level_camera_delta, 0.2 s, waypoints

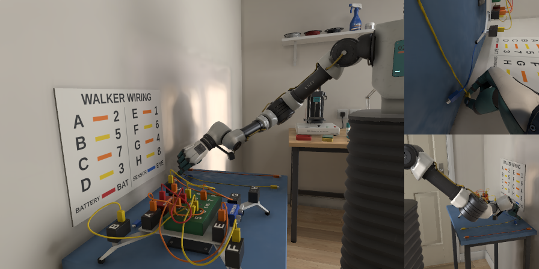R -95 291 893, -69 68 24, -35 -2 -94, 0, tips 15 36 124, 16 58 126, 7 44 65, -9 41 57, -22 41 52. Base. Camera 324, -1 16 99, 100 4 0

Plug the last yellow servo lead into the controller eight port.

R496456491492508498499t500507498i501491497m500501499r499502499l500500499 B500500500
